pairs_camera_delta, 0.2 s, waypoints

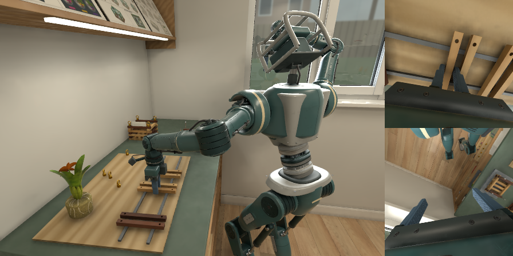R 450 -330 1176, 2 94 34, -89 17 -43, 110. L -145 248 865, 2 94 34, 13 -34 93, 22. Base. Camera 550, -2 -94 -34

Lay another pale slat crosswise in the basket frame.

L: position x=+0 y=+0 z=+0 grip=-20 | base forward=+0 left=+0 turn_left=+0.0
